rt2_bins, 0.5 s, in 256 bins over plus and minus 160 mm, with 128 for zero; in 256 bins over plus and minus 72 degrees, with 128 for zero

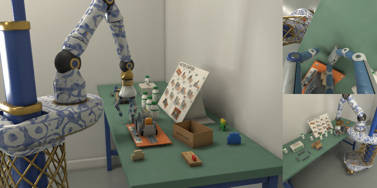R 374 -35 52, 0 0 -100, 86 -51 0, 49, tips 0 -40 147, 25 13 146, -26 14 147. Base. Camera -656 -1120 516, 70 67 -24, 69 -72 -2

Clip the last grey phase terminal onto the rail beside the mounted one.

0 125 122 152 128 128 132 194 128 128 128 128 128 128 128 128 128 128 128 128
